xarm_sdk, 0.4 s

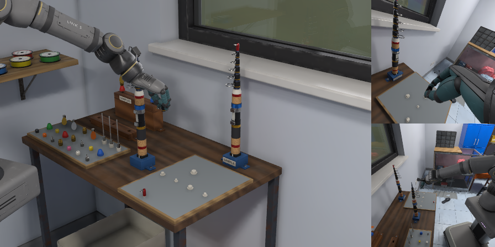R 523 -250 237, 38 -6 -92, -16 -99 0, 1, tips 13 30 105, 13 50 106, 5 37 56. Base. Camera -677 -905 748, 83 41 -38, 43 -90 -2
arm.set_servo_cartesian([522.6, -249.8, 236.8, -180.0, -22.5, -9.4])
arm.set_gripper_position(6)
arm.move_thumb(13.0, 30.2, 104.6)
arm.move_index(13.5, 49.8, 105.5)
arm.move_middle(5.2, 36.9, 56.2)
base.move(0.0, 0.0, 0.0)

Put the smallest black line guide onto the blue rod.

arm.set_servo_cartesian([545.5, -202.0, 333.0, -180.0, -22.4, -9.9])
arm.set_gripper_position(4)
arm.move_thumb(13.7, 34.8, 102.8)
arm.move_index(14.3, 44.7, 104.1)
arm.move_middle(5.1, 36.8, 56.0)
base.move(-0.1, 0.1, 0.0)
